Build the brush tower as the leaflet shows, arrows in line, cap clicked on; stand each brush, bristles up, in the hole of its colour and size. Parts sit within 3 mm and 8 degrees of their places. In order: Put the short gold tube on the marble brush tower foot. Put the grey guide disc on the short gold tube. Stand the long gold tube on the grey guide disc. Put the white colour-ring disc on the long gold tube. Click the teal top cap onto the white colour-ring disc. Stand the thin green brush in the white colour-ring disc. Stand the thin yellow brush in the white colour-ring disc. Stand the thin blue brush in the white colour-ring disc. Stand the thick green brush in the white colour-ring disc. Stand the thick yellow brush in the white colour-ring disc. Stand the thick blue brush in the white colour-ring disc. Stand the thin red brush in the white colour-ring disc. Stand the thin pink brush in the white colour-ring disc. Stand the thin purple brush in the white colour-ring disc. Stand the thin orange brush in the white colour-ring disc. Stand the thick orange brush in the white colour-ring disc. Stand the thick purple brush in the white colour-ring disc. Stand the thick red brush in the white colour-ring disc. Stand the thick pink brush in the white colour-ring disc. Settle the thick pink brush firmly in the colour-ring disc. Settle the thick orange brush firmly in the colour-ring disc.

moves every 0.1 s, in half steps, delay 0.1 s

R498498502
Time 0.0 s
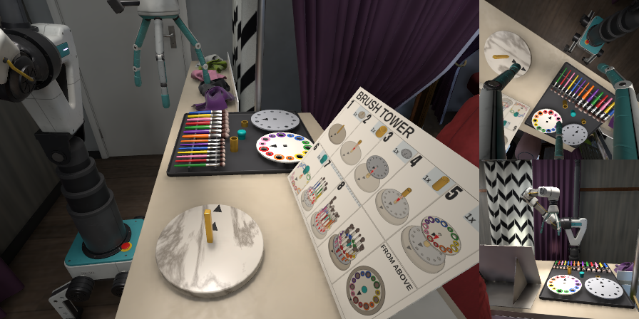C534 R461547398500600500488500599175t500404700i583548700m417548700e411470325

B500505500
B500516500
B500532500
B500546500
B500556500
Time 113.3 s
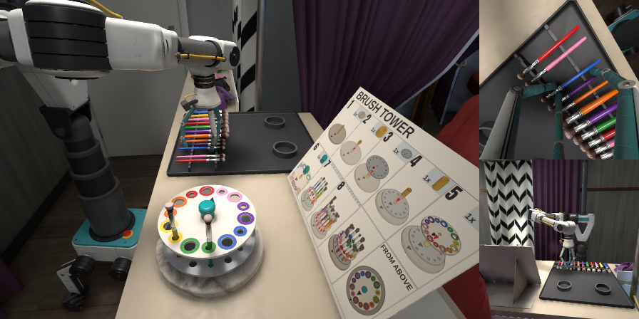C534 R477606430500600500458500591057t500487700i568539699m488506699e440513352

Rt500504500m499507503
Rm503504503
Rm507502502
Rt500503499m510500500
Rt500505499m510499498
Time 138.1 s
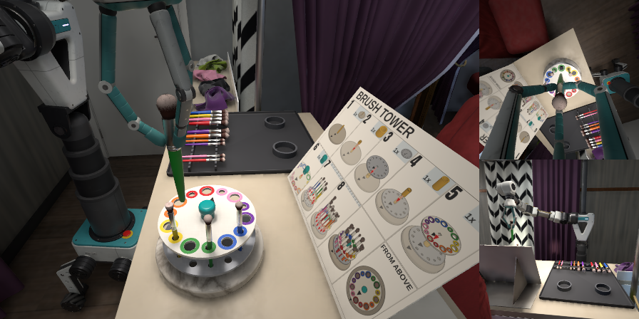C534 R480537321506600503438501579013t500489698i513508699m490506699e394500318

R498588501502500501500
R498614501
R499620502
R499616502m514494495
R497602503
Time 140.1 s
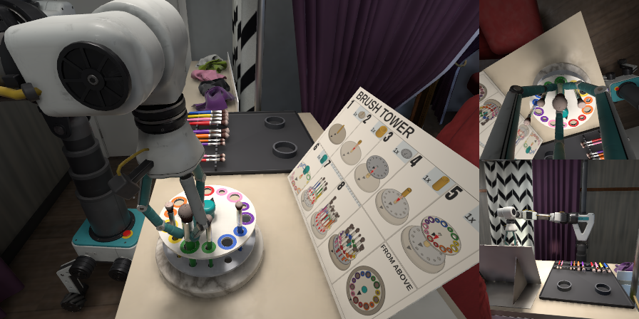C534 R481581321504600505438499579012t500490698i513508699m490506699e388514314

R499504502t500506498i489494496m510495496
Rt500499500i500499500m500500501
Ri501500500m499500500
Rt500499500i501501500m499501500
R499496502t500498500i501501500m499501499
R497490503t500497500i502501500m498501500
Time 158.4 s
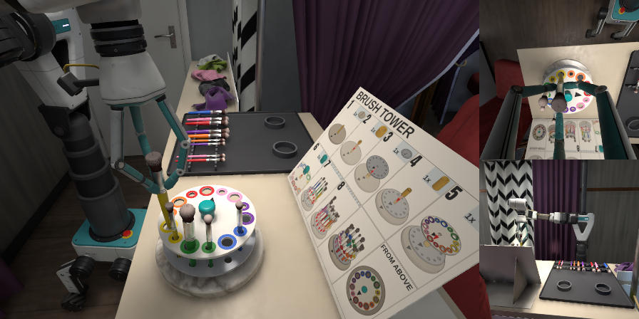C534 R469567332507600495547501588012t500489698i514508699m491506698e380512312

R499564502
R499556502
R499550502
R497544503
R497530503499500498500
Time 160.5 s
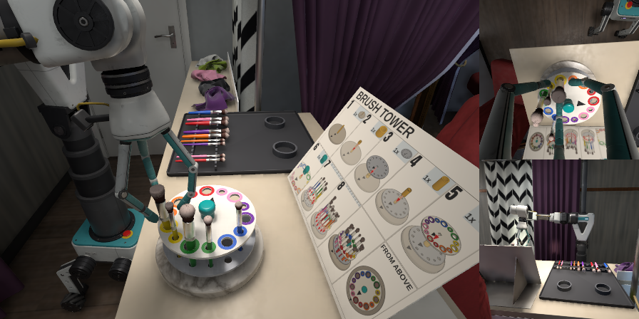C534 R469576332508599494547501588048t500470699i528516700m475515700e378514311

R499406590501480504500i503502500e544462515
R502442632499472504500
R504470661501466504500
R502490676501464504500
R501502680503464503500e583472535
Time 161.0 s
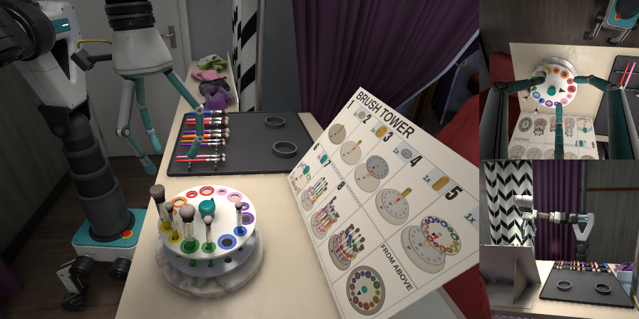C534 R469559348508600495536502593070t500459699i536521700m464521699e386507314

R502514682503466503500e589470541
R502524682501470504500
R500530683501472504500
R500534683501474504500
R502536682503476503500
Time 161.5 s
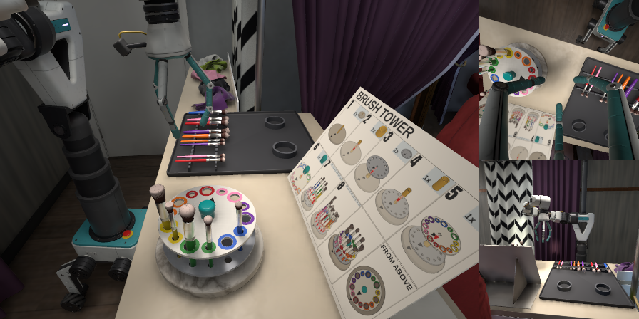C534 R470562383506600497515503599070t500459699i536521700m464521699e405501322

R501538680503476503500e610488585
R501538680502476501500e608488596
R501536680502476501500e608492609
R501538680502476501500e604498618
R501538680502476501500e598502626
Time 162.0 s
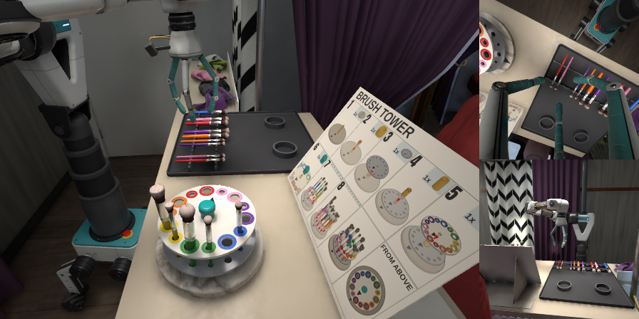C534 R471570417504600498499502600070t500459699i536521700m464521699e427498340

R501538680502474501500
R501538680501474502500
R502538682502476501500
R502538682501476502500
R501538680502476501500
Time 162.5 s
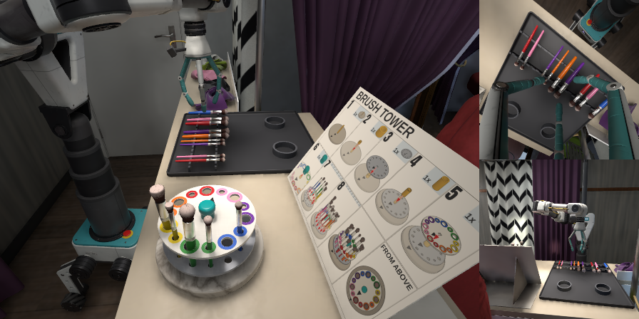C534 R472577452503600499482502598070t500459699i536521700m464521699e446498368

R501536680502476501500
R501538680502476501500
R500540677502476501500
R499554650502478501500
R500566616502480499500
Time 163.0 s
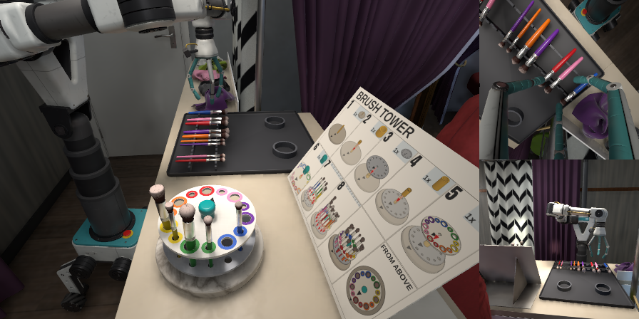C534 R472585486500600499467501594070t500459699i536521700m464521700e455504400

R499568571502486499500
R498560538502490499500
R498540515
R498522507
hold
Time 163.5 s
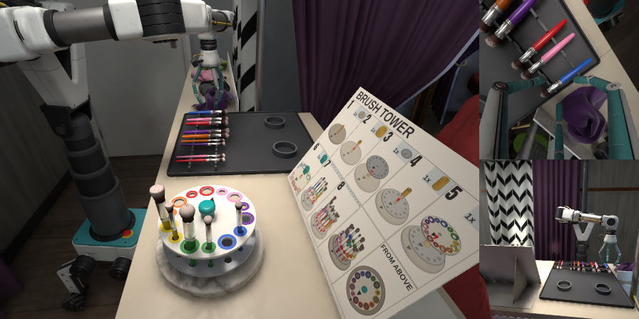C534 R473597501500600500458500591070t500459699i536521700m464521700e456512414

hold
hold
R498498501
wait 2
R498498501
R498498499
hold
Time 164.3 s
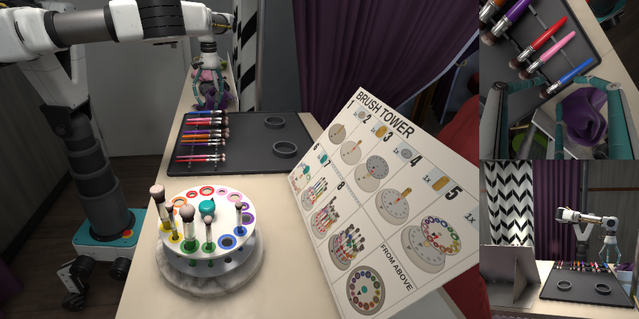C534 R472598501500600500458500591070t500459699i536521700m464521699e456513414

hold
hold
hold
Rt500513501i520512500m513492501
hold
Rt500514500i520512499m513492500
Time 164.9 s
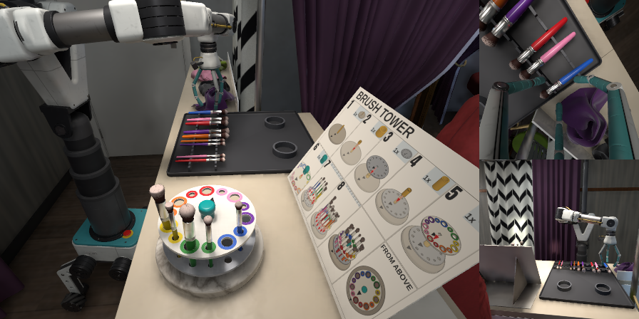C534 R472598501500600500458500591069t500463700i541524700m467519700e456513414

Rt500510499i514508499m510494499
Ri511506499
Ri509505500
Rm502499500
hold
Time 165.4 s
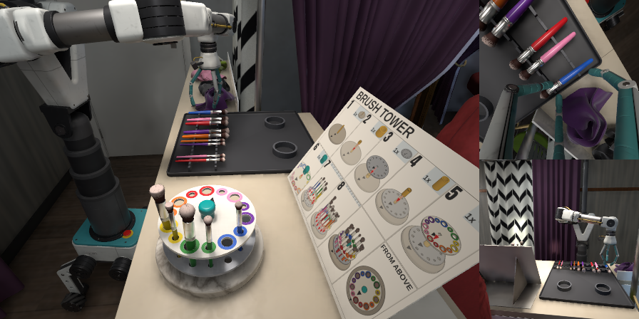C534 R472598501500600500458500591065t500480699i567539699m484509700e456513414

hold
R499514502
R497530503
R497540503
R497540503
R497536503
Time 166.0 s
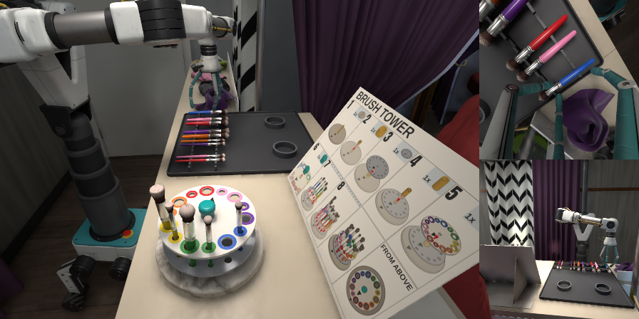C534 R472601501500600500458500591066t500480699i570541699m485509700e456514414

R497532503
hold
R498510501
hold
hold
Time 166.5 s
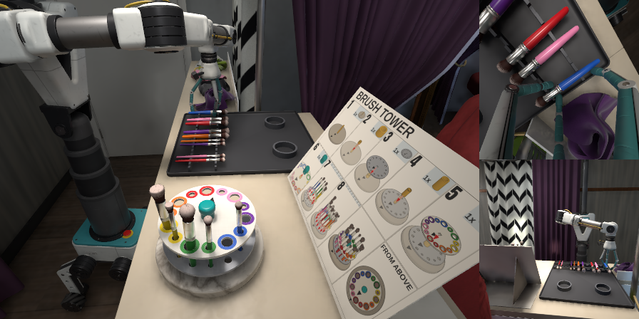C534 R472607501500600500458500591066t500480699i570541699m485509700e456517415

hold
Rt500507500m506497500
hold
hold
Rt500505500m505496499
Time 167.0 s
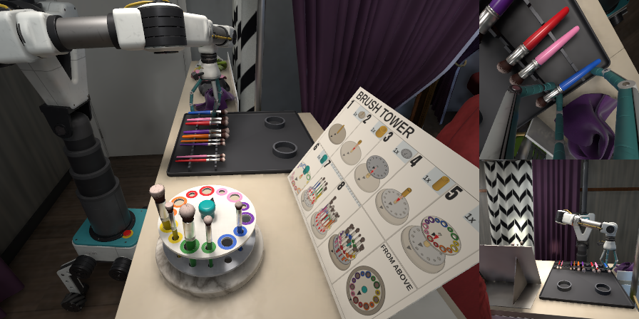C534 R472607501500600500458500591061t500485700i570541699m488508700e456518415

Rt500507500m507494498
Rt500509499m508491497
Rt500509498m508489496
Rt500500499m500498499
Rt500496500m497503501
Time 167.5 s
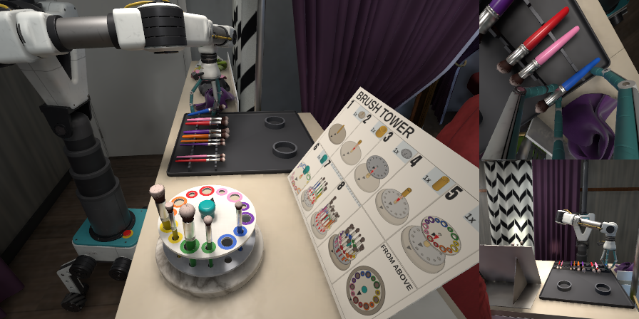C534 R472607501500600500458500591050t500492699i570541699m495501698e456518415

Rt500496500m496504501
Rt500497500
hold
hold
Rm500501500
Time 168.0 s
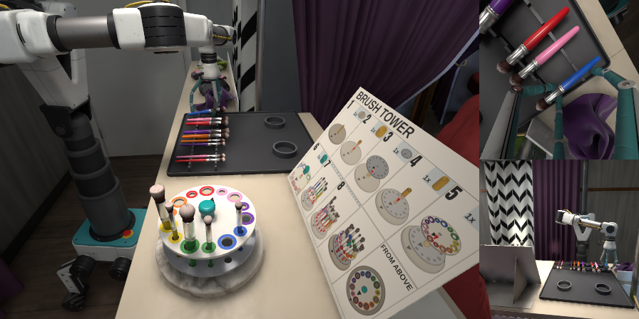C534 R472607501500600500458500591057t500487699i570541699m491505699e456518415

Rt500498500i498498500m496503500
R499492502499500502500i493496500
R499486502499500504500i490494500
R499476502498500507500i489494500
R496468501498500509500i489494500
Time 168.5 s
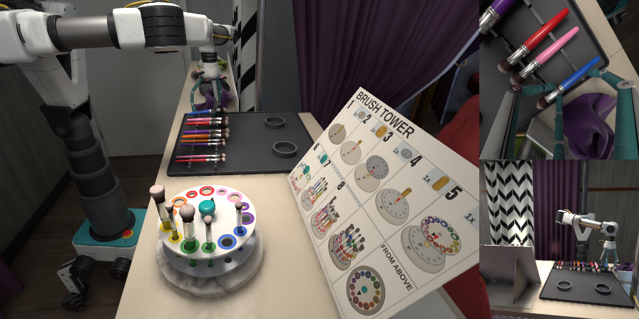C534 R472606501499600500458499591055t500485699i561535699m487508699e456517415

R488454501499500511500i489494500
R481446499499500513500i489494500
R472442497499500513500i489494500
R466444497499500511500i489494500
R462450498499500511500i490494500
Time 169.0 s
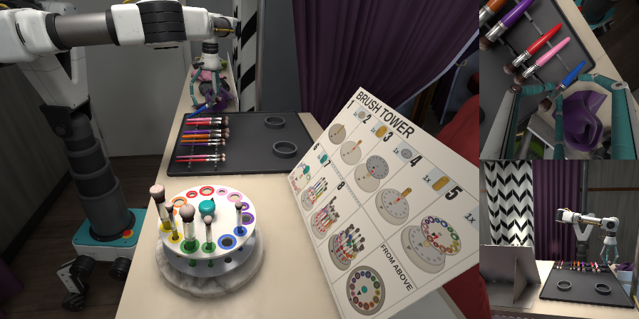C534 R469597501491600500458497591041t500485699i544526699m487508699e456515415

R460456499498500509500i490494500
R461460501498500509500i490494500
R461466501500500508500i490494500
R461472501500500508500i490494500
R465478500500500508500i490494500
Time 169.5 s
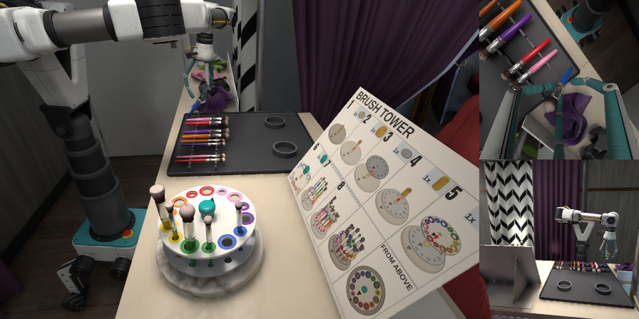C534 R462589500486599499458495591029t500485699i527516699m487508699e456512414

R466482499i490494500
R471486500500500506500i495497500
R475490501499500504500t500502500i501500500m502499500
R482492501t500500501i498499500m500499500
R488496501499500502500i496498500
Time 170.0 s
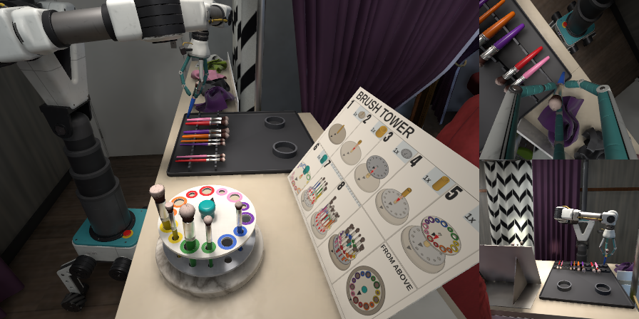C534 R456587500482598499458493591021t500486699i519511700m487508699e456511412

R492496502t500499500
Rt500501499i499499500m502499500
hold
hold
hold
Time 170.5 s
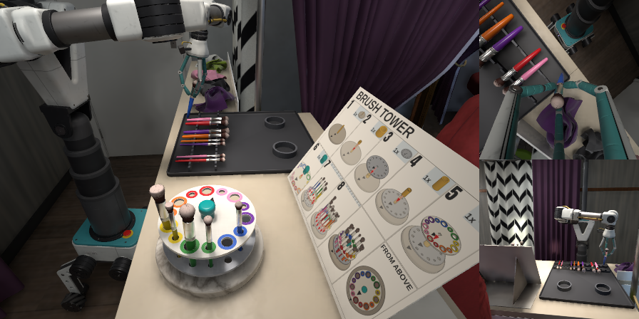C534 R455586500481598499458493591017t500486699i515508699m488507699e456511413

hold
R497500503
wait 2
R499500502t500507499i495497498m506497498
R499498502t500509498i492496497m508496497
R505484503t500509497i491495496m509495496
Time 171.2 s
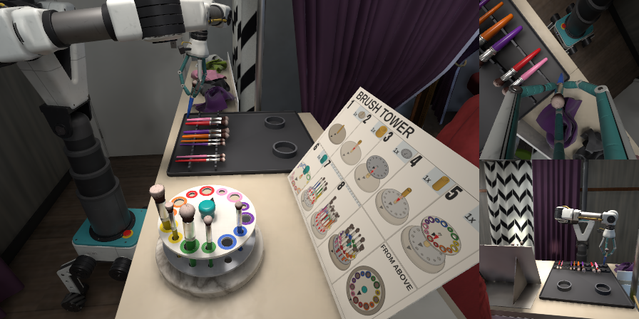C534 R455586500481598499458493591015t500487699i515508699m489506699e456511413

R511466503t500508497i489493496m511493495
R526446505t500509497i488492495m512492495
R541436505t500510497i486492495m513492495
R559440504t500510496
R568452506t500511496i485491494m514492494
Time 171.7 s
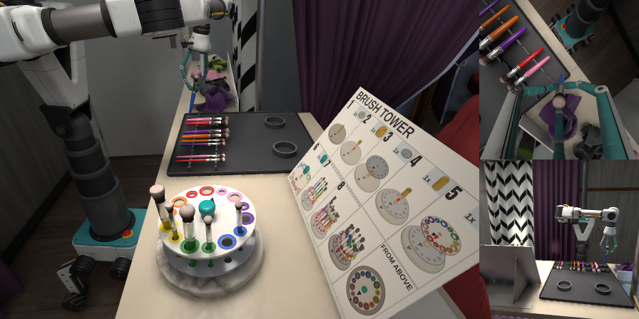C534 R458580500481598499458493591013t500489699i514508699m490506699e455508413

R564466505
R551478504m515491494
R530486504t500511496i484490494
hold
Rt500512496i483490493m516491493
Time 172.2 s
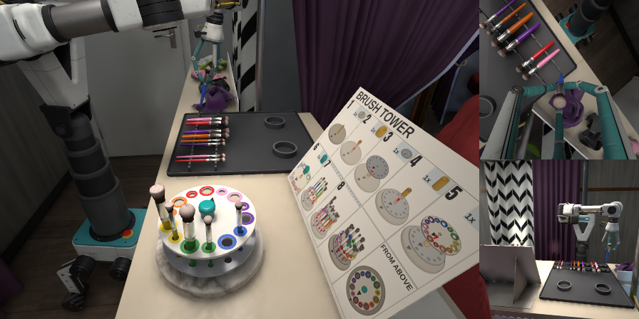C534 R469574501480598499458493591012t500490698i514508699m490506699e454506417

R501498502
Rm517491493
hold
R499498498t500513495i481489492m518490492
R500492479499504498500
R505484453499506496500t500514495
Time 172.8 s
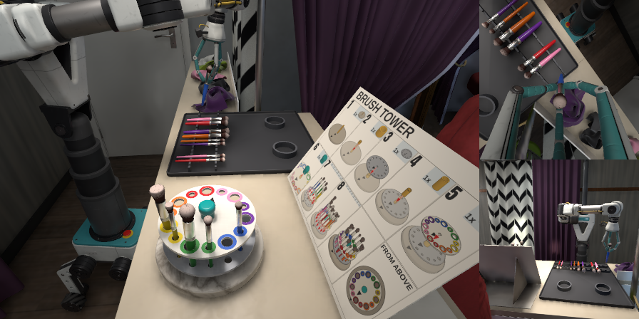C534 R470573500481598499458493591012t500490698i514508699m490506698e454505417

R511474414499512496500i480488492m519490492
R516466381498516494500
R519458355498518494500
R521454340498520494500
R521452334498520494500
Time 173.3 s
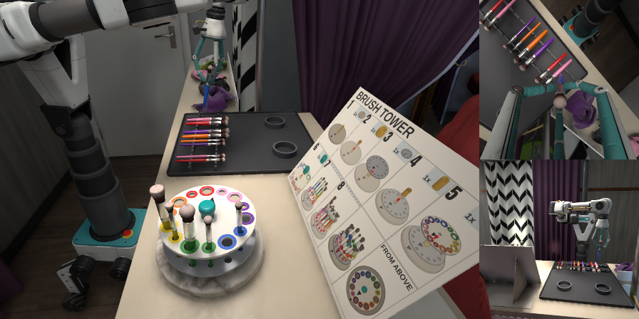C534 R474568482484599500466495594012t500490698i514508699m491506698e454502401

R521452332498522494500
R521452332498522492500
R521452332498522492500
R521452332498522492500e438478370
R523450331496522495500
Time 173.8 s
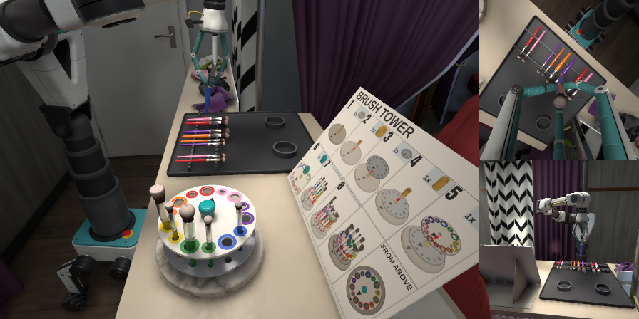C534 R479559449490599502480496598012t500490698i514508699m491506698e447497372

R523452331496522495500
R523452331496522493500
R523452331496522493500
R521450332498522492500
R521450332498522492500
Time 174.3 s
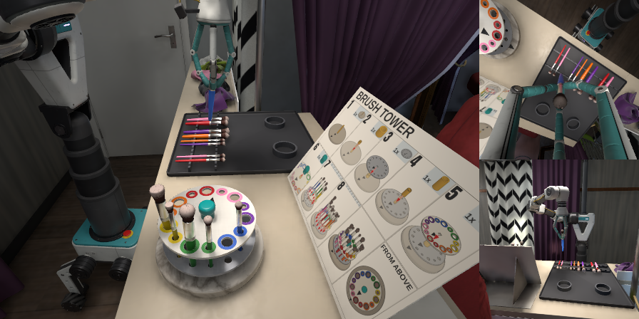C534 R484551416494600502494498600012t500490698i514508699m491506698e434495349

R521452332498522492500
R523452331496522493500
R523452331496522493500i480489492e437496445
R523456331496522493500e441496452
R522460329496522493500e442494458
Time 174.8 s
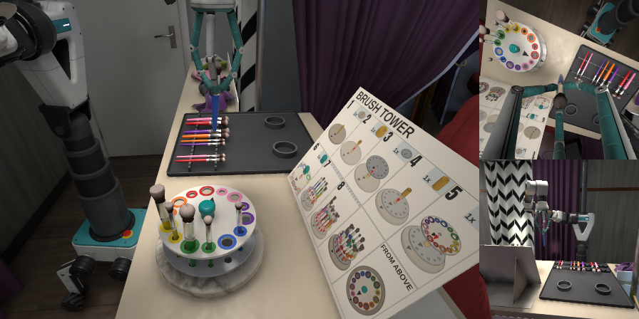C534 R489542383499600501509499600012t500490698i514509699m491506698e420495335

R520470328496524493500e450504462
R522478328496524493500e458508468
R520486328494524493500e466508474
R520492328494522493500e469506480
R518496337494520493500
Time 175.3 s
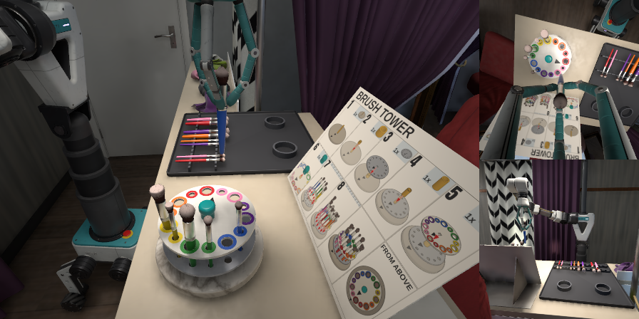C534 R494537349504600500524500597012t500490698i514509699m491506698e411494328

R516496352494518493500
R512496382495516495500
R509496414495512495500
R505496451i479489491m520491491
hold
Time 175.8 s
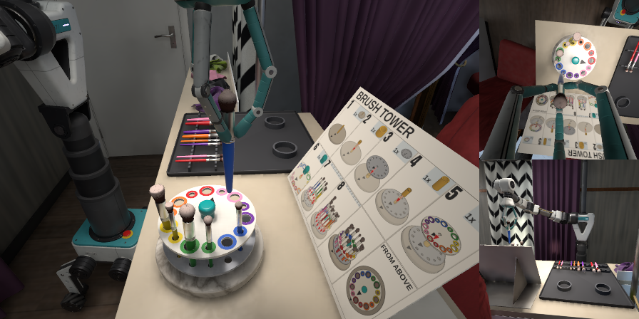C534 R498537324506600497535501594012t500490698i514509699m491506698e409495326

hold
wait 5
R497496503
hold
hold
R491520505
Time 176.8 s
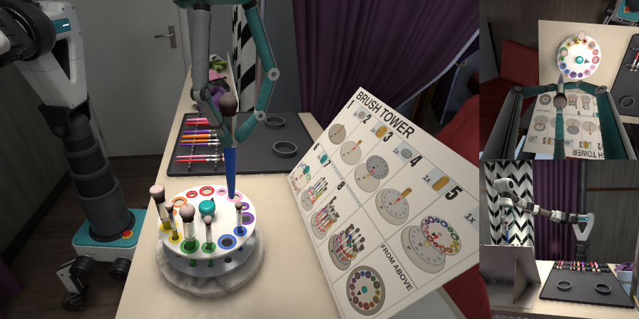C534 R498537322507600496535502594012t500490698i514509699m491507698e409495326

R487548506501500502500
R485586506502500501500
R485612506
R489620505502500501500
R491614505
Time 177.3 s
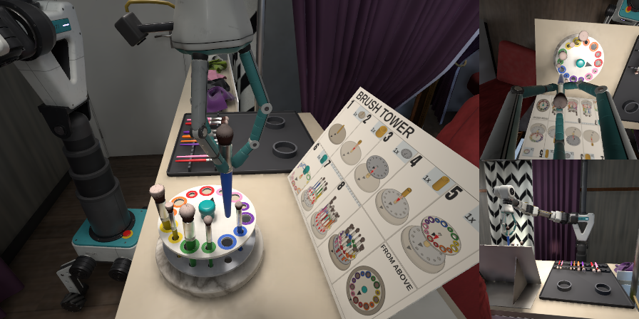C534 R497550322506600496535501594012t500490698i514509699m491507698e406500323

R495602504
R497592503
R497582503
R497574503e495522495
R497564503
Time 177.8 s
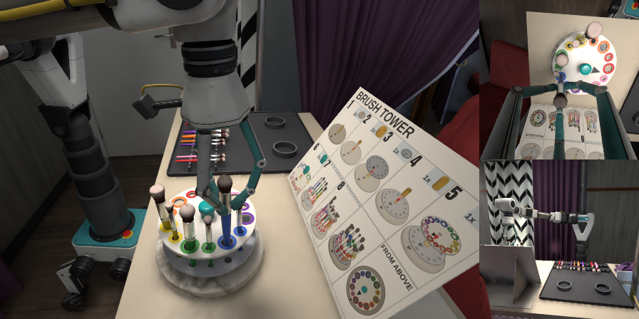C534 R496570323506600497535501594012t500490698i514509699m491507698e403508320

R497556503
R497548503
R499542502
R501530502
R501516504498500501500
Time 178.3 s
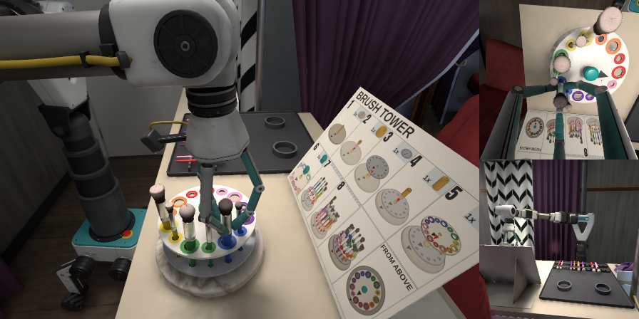C534 R496580323506600497535501594012t500490698i514509699m491507698e402511319

hold
Rt501513495i480490492m519492492
hold
hold
hold
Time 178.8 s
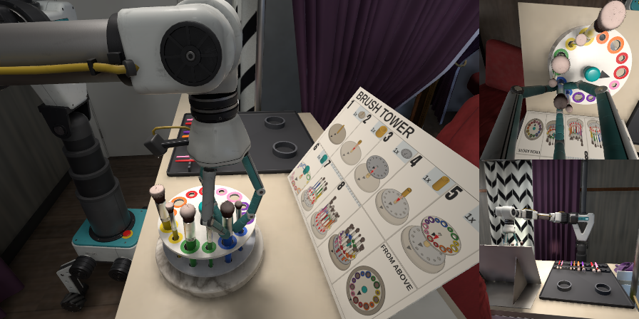C534 R496582323506600496535502593012t500491698i513509699m491507698e403511320

hold
Rt501509497i485492494m515493494
R498502501t500503499i495497498m505498498
Rt500499500i501500500m499500500
R498500501t500499500i501500500m499500500
Rt500498500i501501500m499501500
R497490503t500498500i501501500m498501500
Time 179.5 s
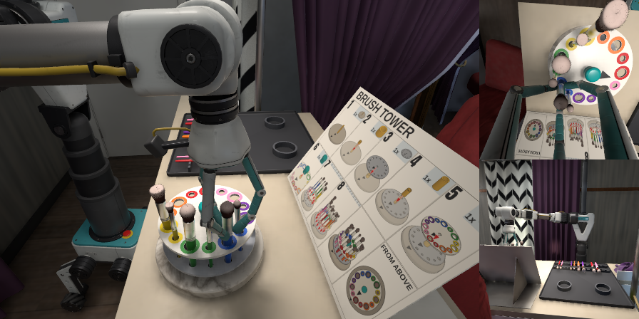C534 R496582323505600496535502593016t500489698i516510699m489507699e403512320

R497470503t500493500i505503500m495503500
R497444503t500486501i510505501m489506501
R499404502t500482501i514507501m485508501
R497378511t500481501i515508500m484508500
R490380544501494502500t500485501i512506500m487507500
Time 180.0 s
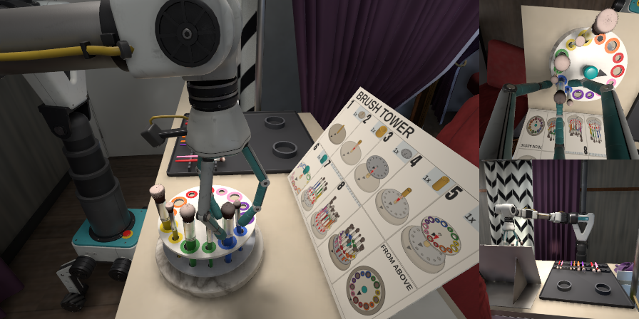C534 R496576322506600496535502594042t500474699i526516700m478514699e403510320

R480404585501488502500t500492500i506503500m492504500
R472440627499482504500t500497500i501500500
R467468653499478502500e506484507
R463486669501474504500
R460496675501472502500
